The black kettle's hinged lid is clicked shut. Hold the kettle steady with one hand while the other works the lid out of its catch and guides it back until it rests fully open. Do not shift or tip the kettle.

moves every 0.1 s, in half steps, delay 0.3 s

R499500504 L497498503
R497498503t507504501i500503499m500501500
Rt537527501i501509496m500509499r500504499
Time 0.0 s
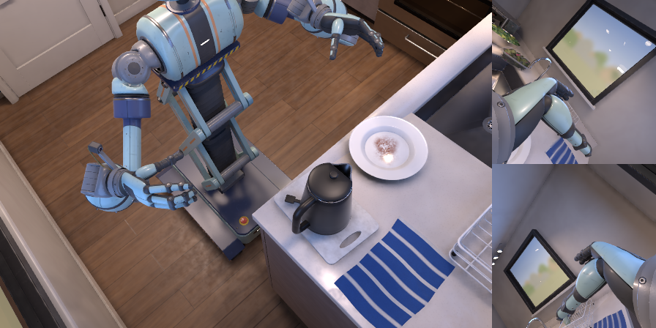C559 R450693360594500533531464412096t515488623i521606624m504606625r487607622e387776400 L552703444510514402401505490096t515512623i521394624m504394625r487393622e559758527

Rt558557487i503525486m500522495r499513495
Rt550581467i505530479m500538483r497528485
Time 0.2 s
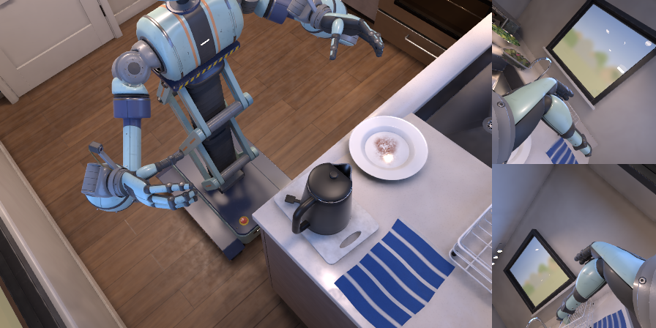C559 R450693360594500533531464412096t515488623i521606624m504606625r487607622e387776400 L552703444510514402401505490096t515512623i521394624m504394625r487393622e559759528

Rt509587453i504527478m500535479r496531480
Rt485561464i503516485r496521484
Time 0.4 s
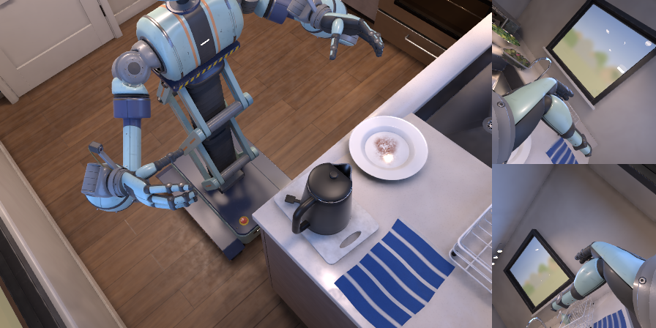C559 R450693360594500533531464412094t540502625i522611622m504612625r487609621e387776400 L552703444510514402401505490096t515512623i521394624m504394625r487393622e559758527

Rt480531481i501506494
Rt489509495i500499500m501501499
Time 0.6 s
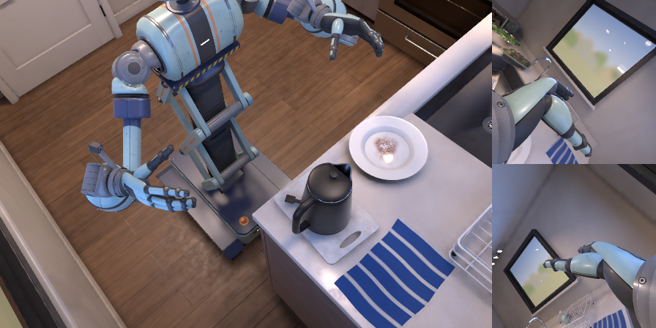C559 R450693360594500533531464412064t580556603i525631609m504638615r486628612e387776400 L552703444510514402401505490096t515512623i521394624m504394625r487393622e559758527

Rt496502500i499480512m501489509r500496504
Rt502498502i498458512m501464516r502477513
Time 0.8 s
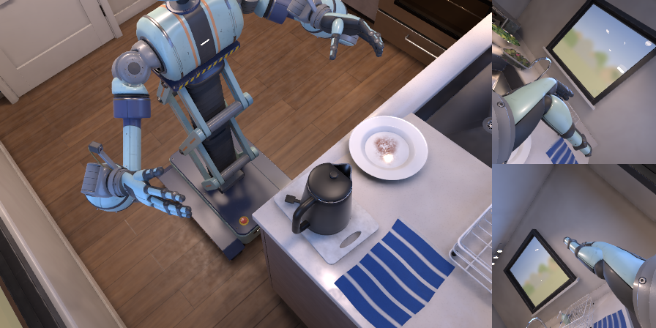C559 R450693360594500533531464412034t566597578i526640601m504651604r483642601e387776400 L552703444510514402401505490096t515512623i521394624m504394625r487393622e559758527

Rt504496503i497450502m500446509r503453513
Rt501497503i498463493m500449497r503450503
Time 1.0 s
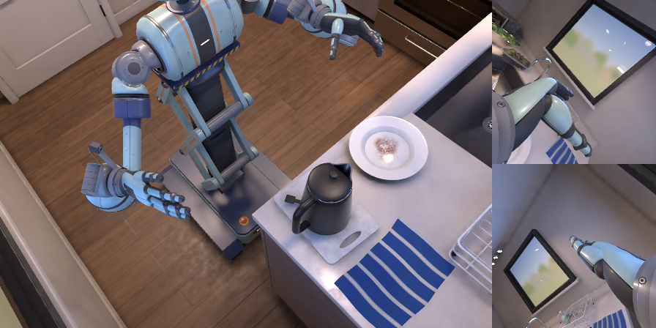C559 R450693360594500533531464412028t559601576i526638603m504651604r482642600e387776400 L552703444510514402401505490096t515512623i521394624m504394625r487393622e559758527

Rt501498501m500470493r502464494
Rt503497501i500494496m500488496
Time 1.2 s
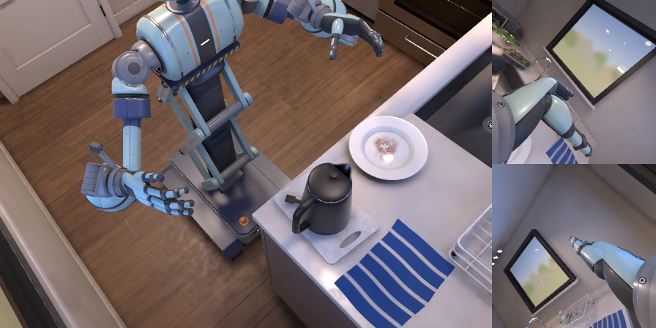C559 R450693360594500533531464412002t561600577i524608614m505626618r484627611e387776400 L552703444510514402401505490096t515512623i521394624m504394625r487393622e559758527

Rm500496498r501493496
Rt502498501r500496497
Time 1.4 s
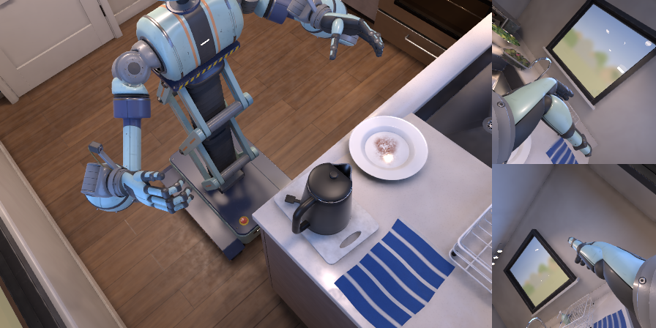C559 R450693360594500533531464412000t562598579i523584607m505591614r486590612e387776400 L552703444510514402401505490096t515512623i521394624m504394625r487393622e559758527

Rr500498498 Lm500502500
Li498500500m500519499r500511501
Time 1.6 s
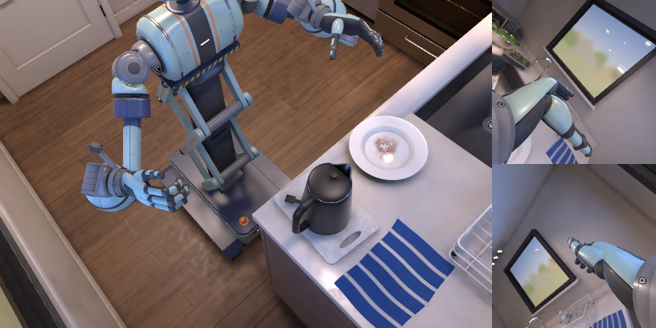C559 R450693360594500533531464412000t563597579i523581605m505585612r486581608e387776400 L552703444510514402401505490096t515512623i521394624m504394625r487393622e559758527

Li496500500m500544485r500542494
Li495500500m502555462r502563467
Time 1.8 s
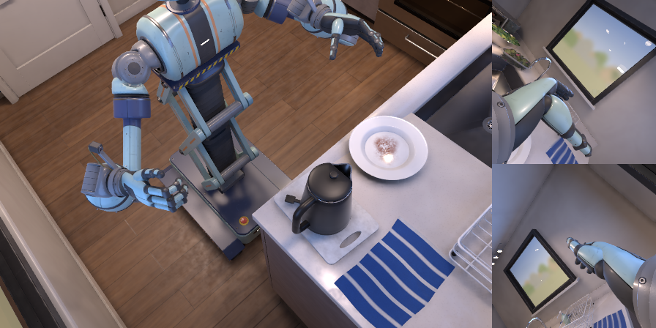C559 R450693360594500533531464412000t564595580i523581605m505584611r487579606e387776400 L552703444510514402401505490096t515512623i521394624m504394625r487393622e559758527

Lm502540456r503550448
Li498500500r503523456
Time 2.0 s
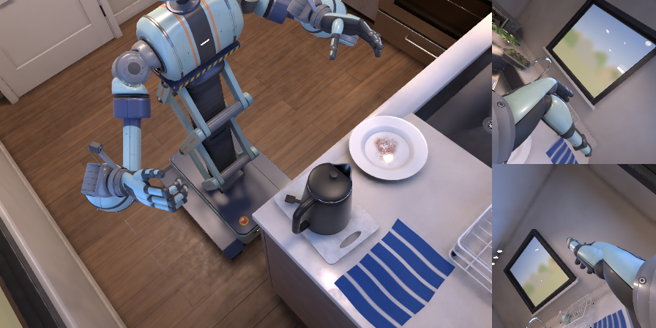C559 R450693360594500533531464412000t564595580i523581605m505584611r487578606e387776400 L552703444510514402401505490096t515512623i520394624m504407625r487401622e559758527

Lr501504479
Lm500501494r500500492
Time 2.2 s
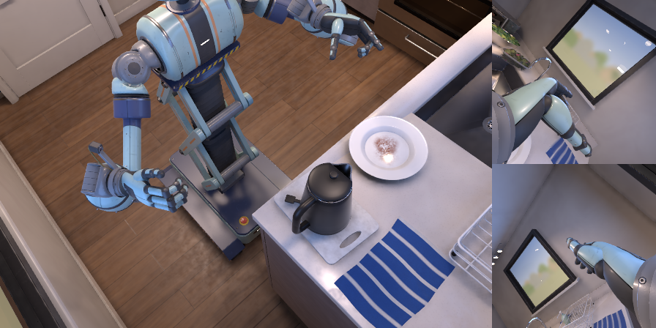C559 R450693360594500533531464412000t564595580i523581605m505584611r487578606e387776400 L552703444510514402401505490076t515512623i517395624m505448599r488450602e559758527

Li499500500m500500495
R502506501 L497500497502502499500t500497501i500504501
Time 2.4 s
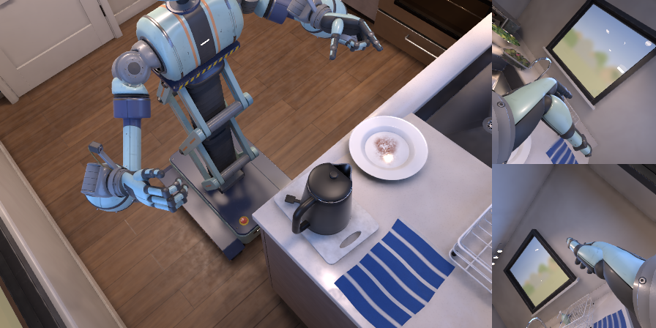C559 R450693360594500533531464412000t564595580i523581605m505584611r487578606e387776400 L552703444510514402401505490071t515512623i516395624m506456580r490460572e559758527

R507518498502500501500 L497504489507504498500t500493501i500507501
R518542495506502502500 L495512474514510496500t500490501i500509501
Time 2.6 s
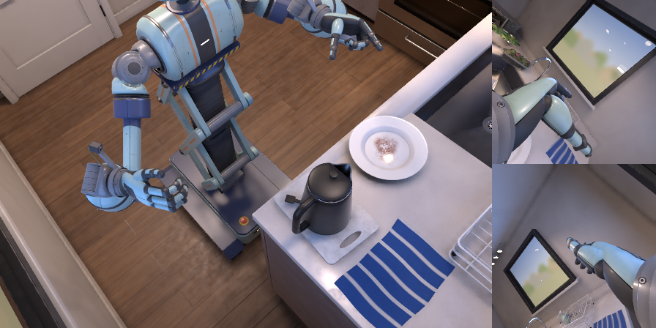C559 R450693360594500533531464412000t564595580i523581605m505584611r487578606e387776400 L552703444510514402401505490072t515512623i515395624m506457577r490460568e559758527

R532568490508502502500 L492520454523516494500t500489500i500510500
R541584489510502503500e528546533 L491524443527520493500t500490500i500510500
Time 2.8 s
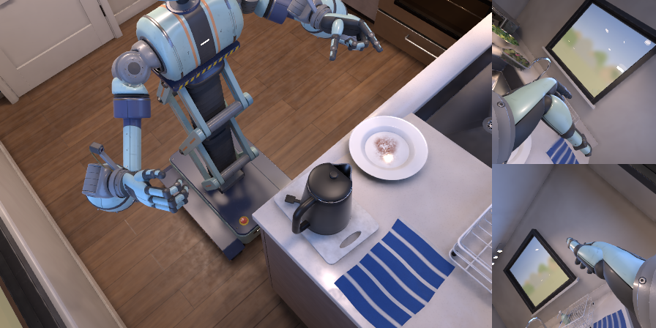C559 R451694360594500533531464412000t564595580i523581605m505584611r487578606e387777400 L551703443509516402401506492069t515511623i515398625m506456574r490460567e559758527

R543586487510502503500e532544534 L489526443529520492500t500490500i500510500
R544586490510502503500e530540533 L489526443529520492500t500489500i500510500
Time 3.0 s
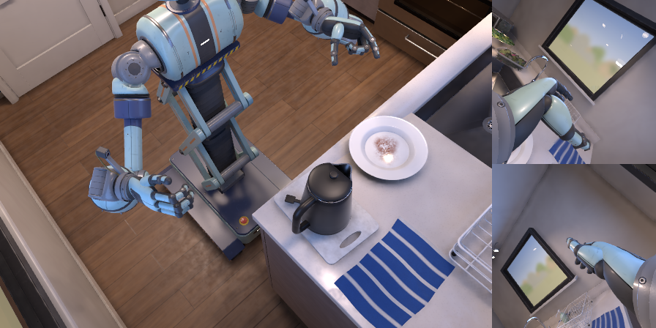C559 R453700359595500532530466411000t564595580i523581605m505584611r487578606e388779402 L551705440505522403400508496058t515503624i515404625m506456574r490460567e559758527

R544586492512502503500e528536533 L489526443529522492500t500489500i500511500
R544584492510502503500e529532531 L489528445529522492500t500489500i500505500
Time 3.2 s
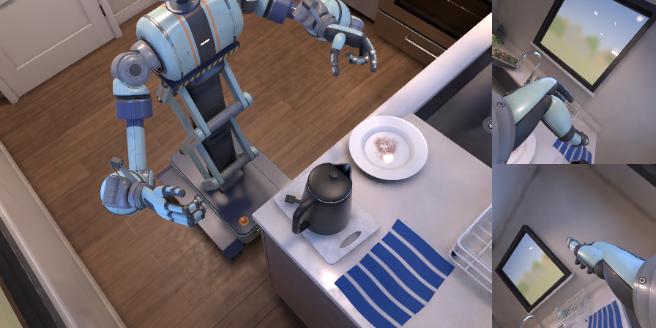C559 R458709357595499532530470409000t564595580i523581605m505584611r487578606e389785406 L550709433499532405401510505049t515497624i515411625m506456574r490460567e559757525

R546584492510502503500e531528530 L489528445529520492500t500497500i500505500
R549586495511504505500e531526530 L489528443529520492500t500498500i500504500
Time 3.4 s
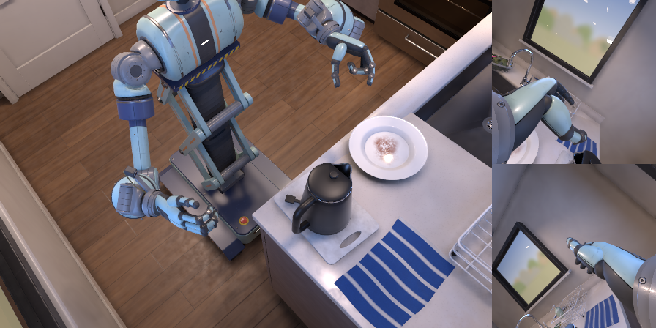C559 R463719356595499531530474408000t564595580i523581605m505584611r487579606e392790410 L549713426492543410402512514039t515490624i515417625m506456574r490460567e559755522

R549582497509504505500e532520528 L489528443527520493500t500498500
R551582498510502503500e534518526 L487532444527520493500t500499500i500501500
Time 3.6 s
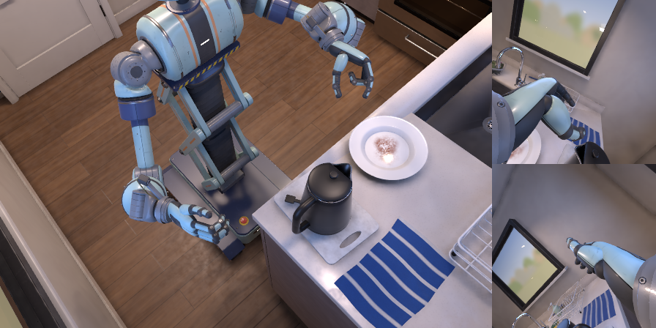C559 R469728354595499530529478407000t564595580i523581605m505584611r487579606e393794414 L547717420487553416404514524030t515484624i515421625m506456574r490460567e558752520

R551580502510502503500e537514525 L486532446527520491500t501489498i501511498m500500499r500499498
R555580505512502503500e539514525 L486534446529520492500t500499500i500501500m501500500r500500499
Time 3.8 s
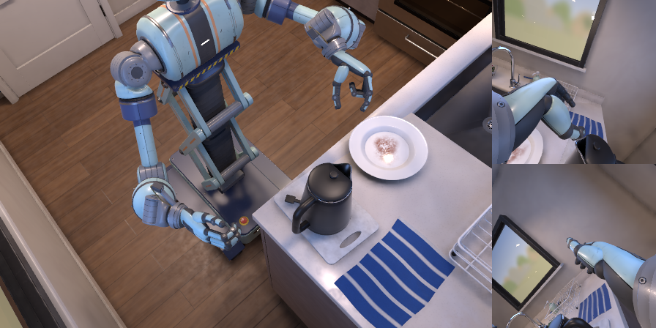C559 R474738353596500529528482406000t564595580i523581605m505584611r487579606e396798418 L546720414482563424406513533029t515484624i515424625m506457574r490460567e557750516

R558576508510502503500e540510522 L486536448529520492500t500494499i500505499
R559572512509504505500e523506513 L487540451527520491500t499504501i499495501m500500501r500500501
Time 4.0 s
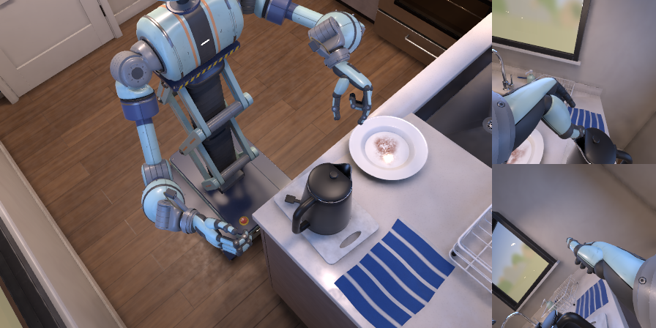C559 R480747353596499528528486405000t564595580i523581605m505584611r487579606e398801422 L545725408479571433410512541027t515483624i515425625m506457574r490460566e556747511

R563570520511504505500e511502505 L484540452527520491500
R558558523510502503500e505496497 L484538460525518493500
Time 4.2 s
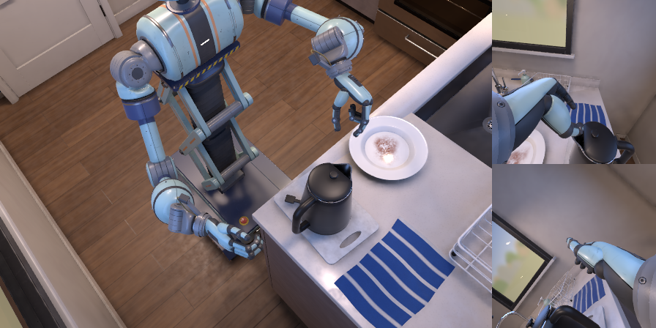C559 R486756353596499528527490404000t564595580i523581605m505584611r487579606e401803426 L544729402476579443414509549021t516479624i516429625m506457574r490460565e554744507

R547540524508502502500e515496498 L485534473521514493500t500501500
R534524520e521496498 L488526484514510496500
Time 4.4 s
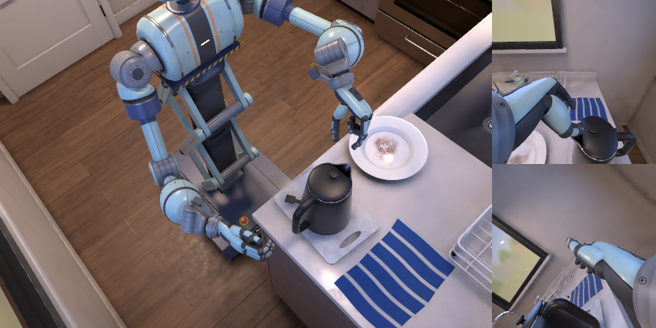C559 R494764355596500526526494404000t564595580i523581605m505584611r487579606e403805429 L542734396475585454418506557022t515479624i515427625m506457574r490460566e552742502

R522512517502502501500e518494495 L491516493509506498500
R511504512e513490489 L496506499504504499500
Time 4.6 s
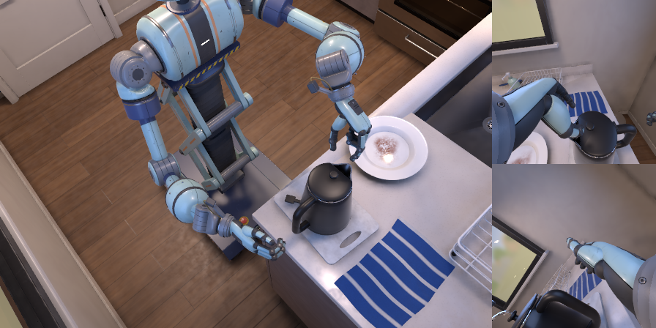C559 R500770357597499526526498403000t564595580i523581605m505584611r487579606e402806430 L541738392474590464422503563025t515481624i515425625m506457574r490460566e549740497

hold
hold
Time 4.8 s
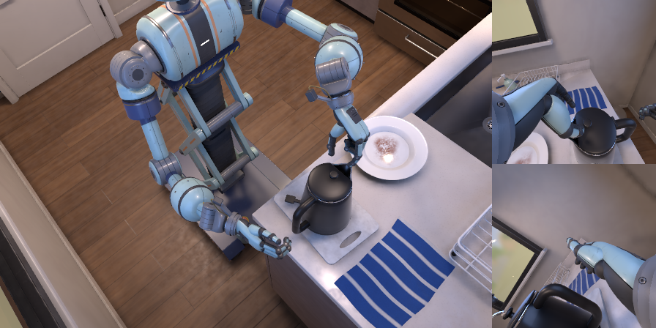C559 R503773359597500525525499403000t564595580i523581605m505584611r487579606e403806431 L540742391474592470424501565025t515481624i515425625m506457574r490460566e547739495

hold
hold
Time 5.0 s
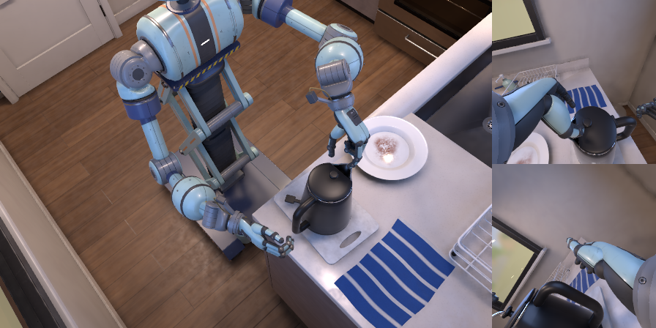C559 R505773359597500525525499403000t564595580i523581605m505584611r487579606e403806431 L540742391474592471425500566025t515481624i515425625m506457574r490460566e546738494

hold
hold
R496494505 L496496505
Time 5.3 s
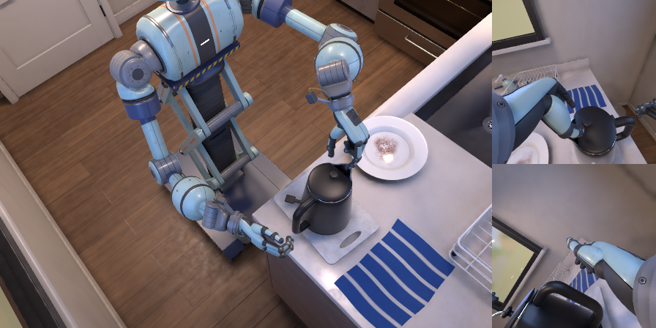C559 R505773359597500525525499403000t564595580i523581605m505584611r487579606e403806431 L540742391474592471425500566025t515481624i515425625m506457574r490460566e546738494

hold
L496496505
hold
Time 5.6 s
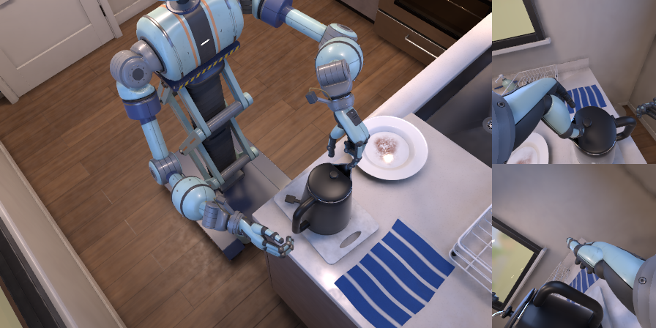C559 R504773359597500525525499403000t564595580i523581605m505584611r487579606e403806431 L540742391474592471425500566025t515481624i515425625m506457574r490460566e546738494

hold
R511498512502500501500 L496502501t500499500i500502500
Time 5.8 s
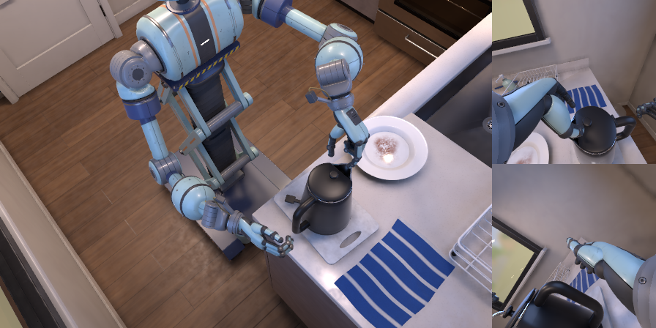C559 R504773360597500525525499403000t564595580i523581605m505584611r487579606e403806431 L540742391474592471425500566025t515481624i515425625m506457574r490460566e546738494

R528498520e520490487 L494506500t500495500i500504500
R544500529499498502500e521488483 L494516498t500499500i500501500
R550502535e525486484 L493522496500498500500
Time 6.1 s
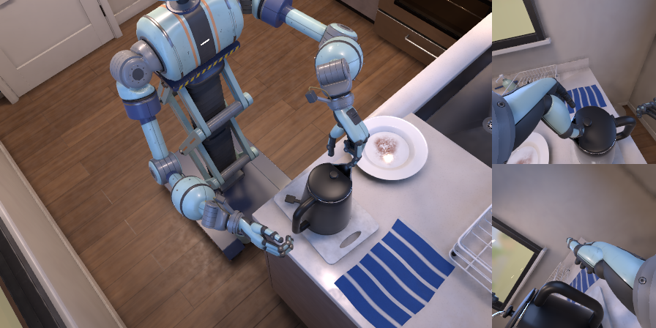C559 R504773360597500525525499403000t564595580i523581605m505584611r487579606e403806431 L540742391474592471425500566025t515481624i515425625m506457574r490460566e546738494

R550500535e527486485 L491524495
R543498531i500495498m500494498r501495498e523484484 L491524495
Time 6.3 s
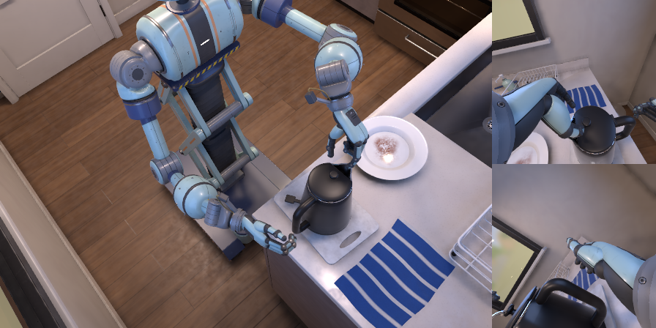C559 R507773361597499525525500403000t564595580i523581605m505584611r487579606e404806432 L539743391474592471425500566023t515480624i515427625m506457574r490460566e546739494

R532498526i500494496m500494496r500494495e518484480 L491522495
R525498522t499501499i500494496m500493496r500494496e516484480 L491518495
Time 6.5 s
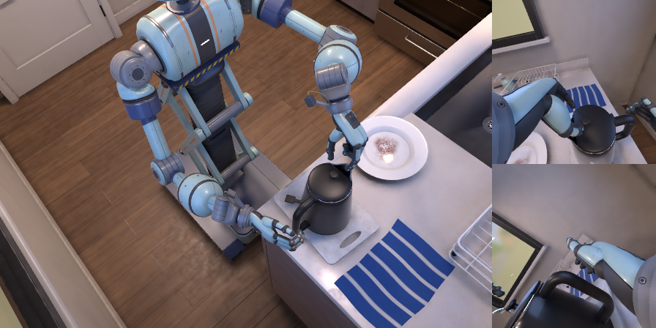C559 R513774365597500526526500403000t564595580i523581605m505584611r487579606e405806431 L539745390474592471425500566022t515479624i515427625m506457574r490460566e546740494

R515498515t497502499i500495497m500494497r500495497e515486483 L492518498
R509496511t496502499i500494497m500494497r501494497 L494514498
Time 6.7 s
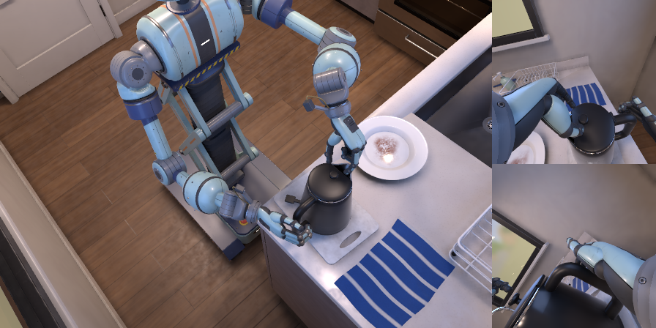C559 R518774368597500526526500403000t564595580i523579604m505582610r487577605e407805431 L538748389474592471425500566023t515480624i515427625m506457574r490460566e546742494

Rt498501500i499494496m500493496r501494496 L496506501
Rt502499500i499493495m500492495r500493496 L497502503
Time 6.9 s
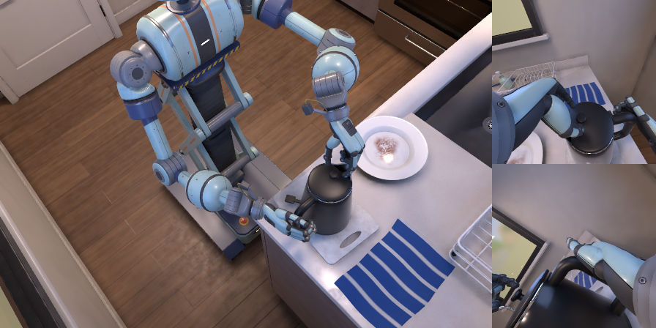C559 R521774370597500526526500403000t564595580i523575601m505578607r487573601e407805430 L538750388474592471425500566023t515480624i515427625m506457574r490460566e545743493

Ri500494495m500493495r500494496 L497500503
Ri500495496m500495496r500495496
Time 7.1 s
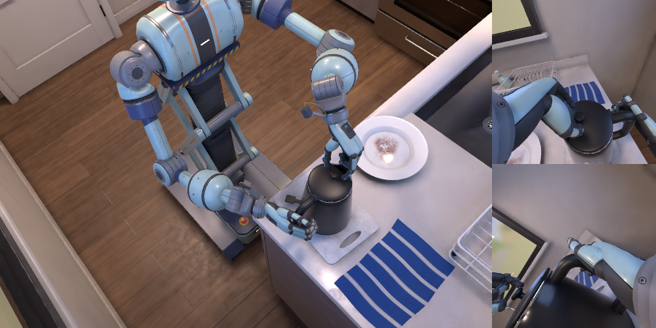C559 R522774371597500526526500403000t562597579i523571599m505574605r487569600e408804430 L537752388475592471425500566023t515480624i515427625m506457574r490460566e545744493

R499498504i500496497m500496496r500496497
Ri500496497m500496496r500497497
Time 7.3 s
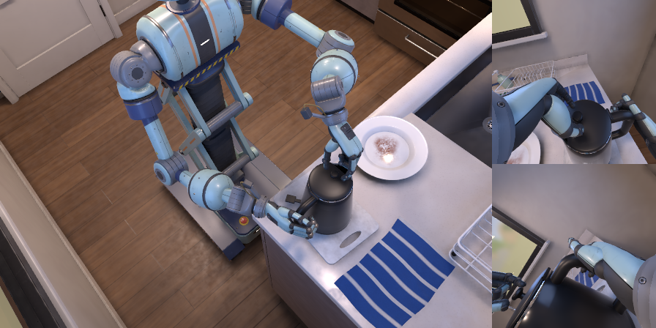C559 R523774371597500526526500403000t562597579i522567596m505569602r488565597e408804430 L537753388474592471425500566023t515480624i515427625m506457574r490460566e545744493

Ri500497497m500496496r500497497
Ri500497496m500496496r500497497
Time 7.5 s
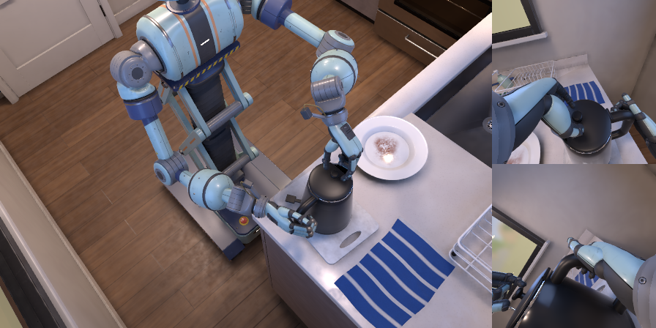C559 R523774371597500526526500403000t563596579i523563593m505565599r488561594e408804430 L537753388475592471425500566023t515480624i515427625m506457574r490460566e545744493

Ri500497496m500496496r500497497
Ri500497496m500497496r500497497
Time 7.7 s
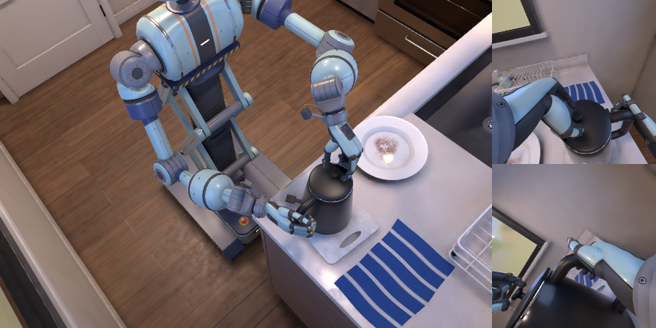C559 R523774371597500526526500403000t564596579i522561591m505562597r487559593e408804430 L537753388475592471425500566023t515480624i515427625m506457574r490460566e545744493

Ri500497496m500497496r500497497
Rt498501500i500498496m500497496r500498497 L496500501500498500500
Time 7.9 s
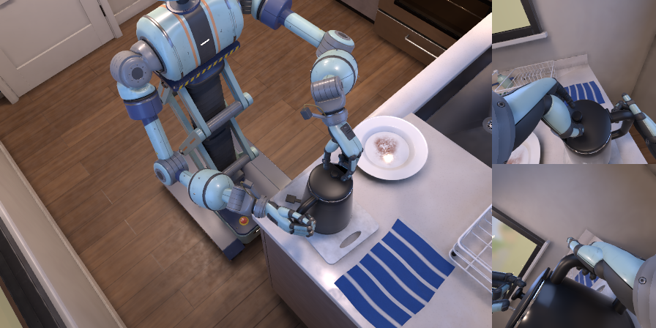C559 R523774371597500526526500403000t564596579i522559589m505560594r488557591e408804430 L537753388474592471425500566023t515480624i515427625m506457574r490460566e545744493

Rt495503499i500498497m500498496r501498497 L492502498
Rm500498497 L491504495500498500500
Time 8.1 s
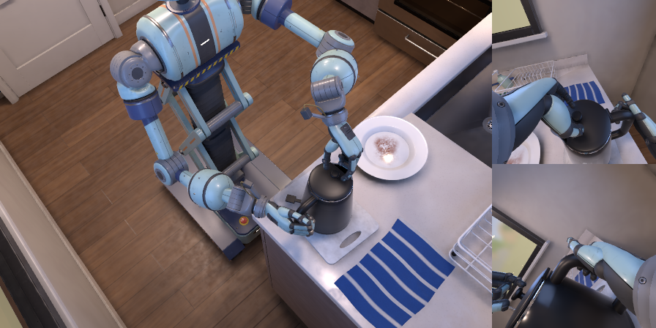C559 R523774371597500526526500403000t564596579i522557586m505557591r487556589e408804430 L537753388474592471425500566023t515480624i515427625m506457574r490460566e545744493

Rt498501500 L494506498
Rt502499501m500499498r500499499 L496508501
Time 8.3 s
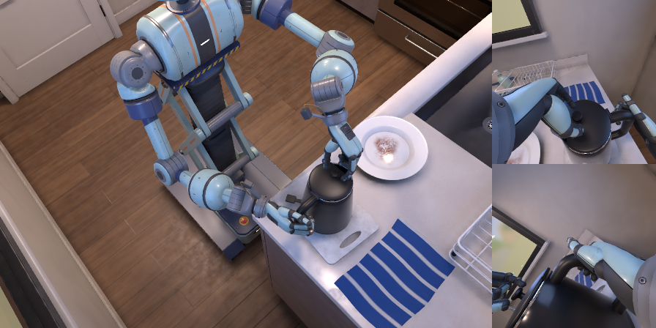C559 R523774371597500526526500403000t563596579i523556584m505556589r487554587e408804430 L537753387475592471424500565023t515480624i515427625m506457574r490460566e545744493

Rt504498501 L497508503
Rr500499499 L497506503
